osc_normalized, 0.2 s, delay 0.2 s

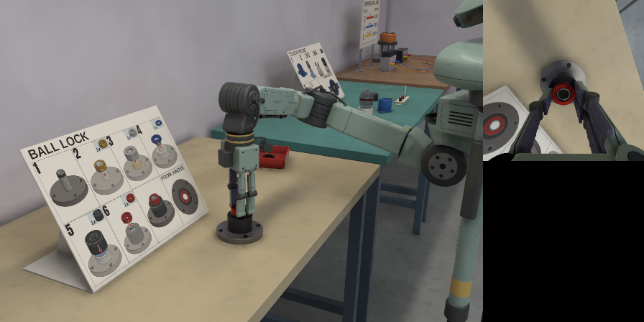R 512 453 937, 0 0 -100, -97 26 0, 38. Base. Camera -257 1260 1423, 65 -69 -32, -73 -69 0

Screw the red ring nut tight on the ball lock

[0.000, 0.000, 0.000, 0.000, 0.000, -0.661, 0.50, 0.000, 0.000, 0.000]
